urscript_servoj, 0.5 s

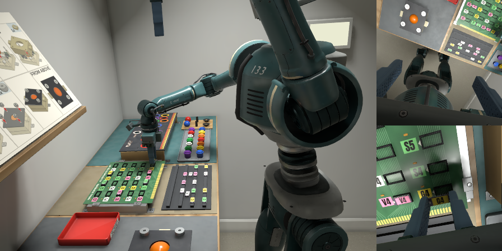R joints 42 62 -55 98 -111 84 -141, 432 -359 926, 0 1 -100, -15 -99 -1, 31. L joints 157 4 -117 69 -23 102 -125, 353 0 1438, 0 0 -100, 0 -100 0, 110. Torso joints 507. Base. Camera 339 830 1482, -5 -94 -34, -100 7 -7
servoj([0.7337, 1.0835, -0.9570, 1.7150, -1.9447, 1.4643, -2.4568]) # right
rq_move(184) # right
servoj([2.7318, 0.0715, -2.0407, 1.2003, -0.4052, 1.7884, -2.1748]) # left
rq_move(0) # left
set_torso([0.507])
set_base([0.000, 0.000, 0.0000])

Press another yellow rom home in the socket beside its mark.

servoj([0.7313, 1.0828, -0.9588, 1.6810, -1.9472, 1.4488, -2.4865]) # right
rq_move(221) # right
